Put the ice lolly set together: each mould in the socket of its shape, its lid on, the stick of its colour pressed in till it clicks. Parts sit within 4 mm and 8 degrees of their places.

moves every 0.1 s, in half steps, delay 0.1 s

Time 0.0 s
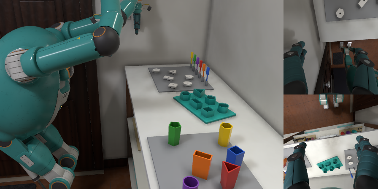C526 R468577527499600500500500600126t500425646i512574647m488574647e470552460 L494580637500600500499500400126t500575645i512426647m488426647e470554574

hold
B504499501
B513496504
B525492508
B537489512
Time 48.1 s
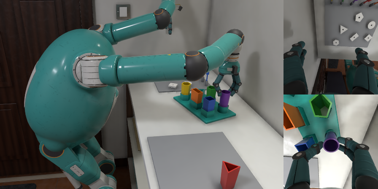C526 R590621503500600500597500526034t500474645i512524646m488525646e541570448 L539580638500600500513500401126t500575645i512426647m488426647e523554573

R500518500
hold
hold
hold
Rt500509498i500494499m500493499
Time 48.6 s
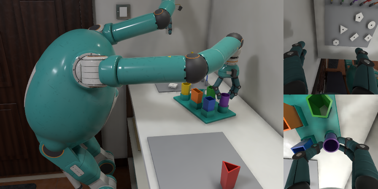C526 R590623503500600500597500526036t500472646i512525646m488526647e541571448 L539580638500600500513500401126t500575645i512426647m488426647e523554573

Rt500503500i500498500m500498500
R500500500t500499500i500501500m500501500
Rt500498500i500502500m500502500
R500498500t500497500i500503500m500503500
R500492500t500496500i500504500m500504500
R500464498t500492500i500509500m500509500
R498438490
R490448458500502500500i500506500
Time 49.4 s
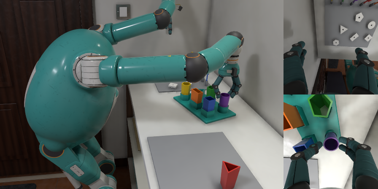C526 R591618503500600500597500526049t500466646i512532646m488532647e540567448 L539580638500600500512500401126t500575645i512426647m488426647e523554573

R479474422500506500500t500498500
R476492403500506500500e469492408
R475500399500506500500e463490410
R474502401500506502500
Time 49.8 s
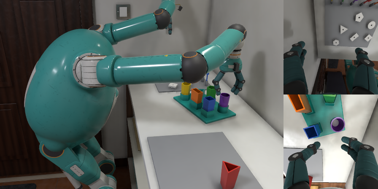C526 R586612486501600500598499522055t500463646i512536646m488536647e534565430 L539580638500600500512500401126t500575645i512426647m488426647e523554573

R474500401500506502500
R475502399500506502500
R475500397500506500500
R475498399500506500500
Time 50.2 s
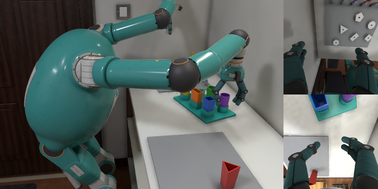C526 R580612464500600501598500517055t500463646i512536646m488536647e523565413 L539580638500600500513500401126t500575645i512426647m488426647e523554573

R474498401500506502500
R474500403500506502500
R474500401500506500500
R474500401500506500500
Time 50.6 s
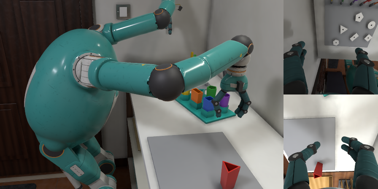C526 R574612442500600501599500513055t500463646i512536646m488536647e510564401 L539580638500600500513500401126t500575645i512426647m488426647e523554573

R475498399500506500500
R475498399500506502500
R475500399500506502500
R476500401498506500500
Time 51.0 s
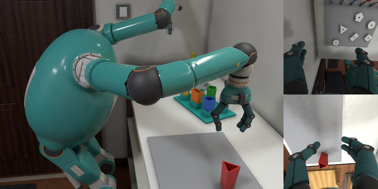C526 R569612420500600501600500508055t500463646i512536646m488536647e498561393 L539580638500600500513500401126t500575645i512426647m488426647e523554573

R474498401498506500500
R474500403500506500500
R479502412500506500500
R485512435
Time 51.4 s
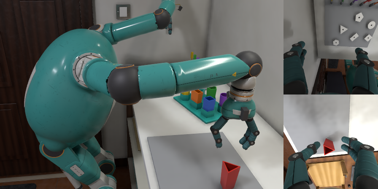C526 R563612399500600501600500504055t500463646i512536646m488536647e488559390 L539580638500600500513500401126t500575645i512426647m488426647e523554573

R491524464500502500500
R496518485
hold
hold
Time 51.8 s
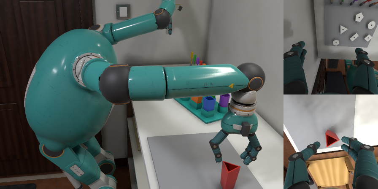C526 R561615391500600501600500502055t500463646i512536646m488536647e486558389 L539580638500600500513500401126t500575645i512426647m488426647e523554573

hold
hold
R502516500498502500500
R502532500
R502534500500502502500
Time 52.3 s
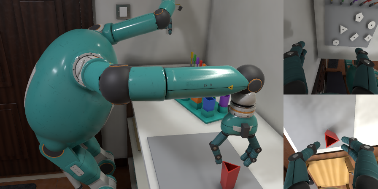C526 R561618391500600499600500501055t500463646i512536646m488536647e487559389 L539580638500600500513500401126t500575645i512426647m488426647e523554573

R502528500
R500522500
R500516500
R500508500
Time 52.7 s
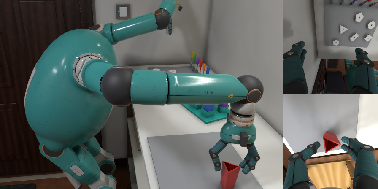C526 R562623391500600500600500501055t500463646i512536646m488536647e487560389 L539580638500600500512500401126t500575645i512426647m488426647e523554573

hold
R500500500
hold
Rt500504500i500496500m500496500
Rt500505500i500495500m500495500
Rt500505500i500495500m500495500
Rt500505500i500495500m500495500
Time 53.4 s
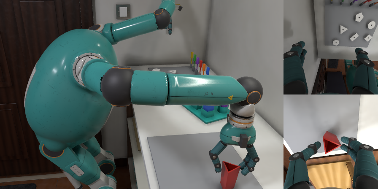C526 R562624391500600500600500501048t500467646i512532647m488532647e487560389 L539580638500600500513500401126t500575645i512426647m488426647e523554573

Rt500505500i500495500m500495500
Rt500505500i500495500m500495500
Rt500505500i500495500m500495500
Rt500505500i500495500m500495500
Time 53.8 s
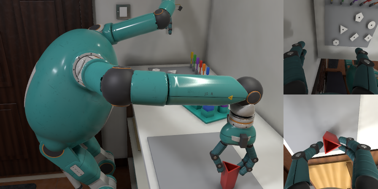C526 R562624391500600500600500501037t500473646i512527647m488527647e487560389 L539580638500600500513500401126t500575645i512426647m488426647e523554573

Rt500505500i500495500m500495500
Rt500505500i500495500m500495500
Rt500505500i500495500m500495500
Rt500500499i500495500m500499500
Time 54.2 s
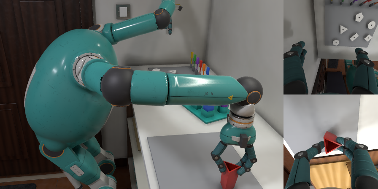C526 R562624391500600500600500501027t500478646i512522647m488522647e487560389 L539580638500600500513500401126t500575645i512426647m488426647e523554573

R500496502i500494500
R499474504t500500499m500501499
R500448514i500493500
R502440543500496500500t500501500i500493499
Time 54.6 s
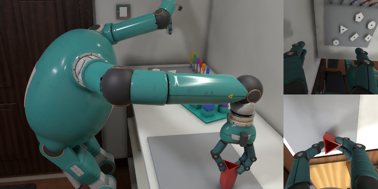C526 R562620392500600500600500501027t500476645i512518648m488522646e487559389 L539580638500600500513500401126t500575645i512426647m488426647e523554573

R505450574500492500500i500492499
R508466594500492500500t500504499i500496498m500498500
R507478602500492500500t500509497i500494497m500494499
R507484606500492500500t500514496i500492496m500491498
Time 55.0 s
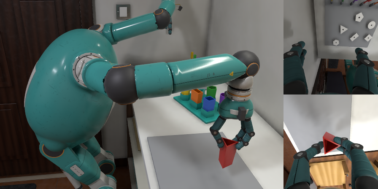C526 R563610409500600500600500506026t500475646i512515647m488522646e492560391 L539580638500600500513500401126t500575645i512426647m488426647e523554573

R507484604500492500500t500513496i500491497
R507486604500492500500t500508498i500493498m500495499
R507486604500492500500e552506528
R507484604502492500500
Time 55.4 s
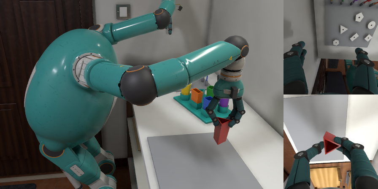C526 R564607432500600499599500512024t500477645i512516647m488521646e503562396 L539580638500600500513500401126t500575645i512426647m488426647e523554573

R507484606502490500500
R507486606500490502500
R509484604500492500500
R509484604500492500500
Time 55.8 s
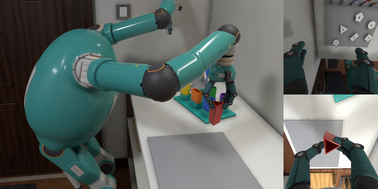C526 R566603455500600499598500519024t500477645i512516647m488521646e517564406 L539580638500600500513500401126t500575645i512426647m488426647e523554573

R507486604502492500500e557494565
R507486604502492500500e549484566
R507484604500492500500e546476573
R507486604500492500500e545484579
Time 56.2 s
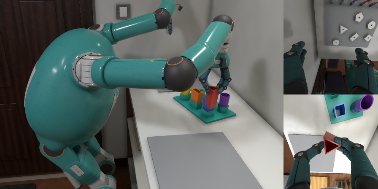C526 R568600478500600500597500525024t500477645i512516647m488521646e529561422 L539580638499600500513500401126t500575645i512426647m488426647e523554573

R507482604502492498500e535474578
R507486604500490498500e530472583
R507484604500490498500e527476589
R507486604500492500500e524486595
